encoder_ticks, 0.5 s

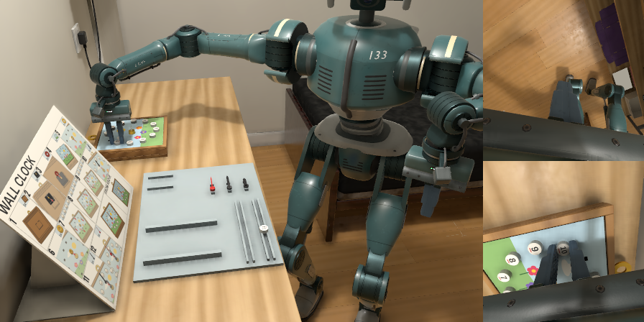R joints 96 90 -103 74 -88 84 -53, 348 -643 51, -1 0 -100, 60 -80 0, 18. L joints 96 59 -86 111 97 -97 -132, 421 260 148, -1 0 -100, -8 -100 0, 0. Torso joints 320. Base. Camera 1197 287 690, -74 -43 -52, -48 87 -3
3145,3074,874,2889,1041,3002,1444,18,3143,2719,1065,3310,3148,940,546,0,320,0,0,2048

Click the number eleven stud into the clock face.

3145,3074,874,2888,1041,3003,1444,31,3142,2718,1065,3310,3148,941,546,0,321,0,0,2048
